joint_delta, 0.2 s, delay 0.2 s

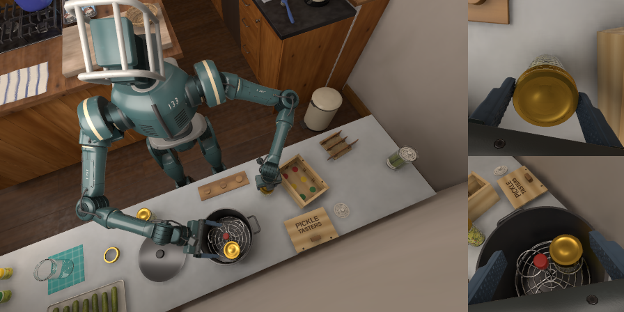R joints 62 27 -69 87 -103 44 -15, 564 27 242, 33 71 -62, 91 -42 0, 100. L joints 44 62 -66 104 -114 78 -149, 403 318 96, 0 0 -100, 17 99 0, 72. Torso joints 485. Base. Camera 670 124 1130, -42 9 -90, 35 93 -7

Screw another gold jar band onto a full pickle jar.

R463509527496562453404500 L529520520539529544519488 B500500500
